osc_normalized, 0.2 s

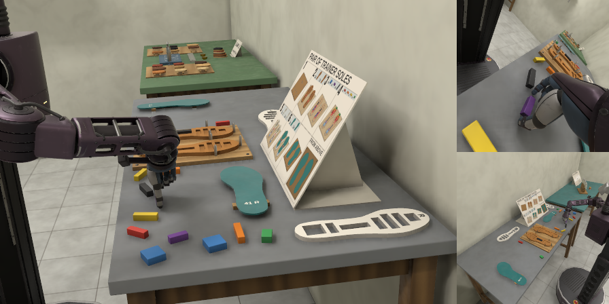R 453 -123 14, 0 0 -100, -39 92 0, 34, tips 13 7 104, 13 71 105, 5 36 62, -8 34 55, -18 33 50. Base. Camera 825 -1136 502, -19 92 -34, 98 18 -5

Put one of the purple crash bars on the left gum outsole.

[0.000, 0.000, 0.000, 0.000, 0.000, 0.000, 0.30, 0.001, 0.039, 0.001, 0.005, -0.037, 0.001, 0.000, 0.000, 0.000, 0.000, 0.000, 0.000, 0.000, 0.000, 0.000, 0.000, 0.000, 0.000]
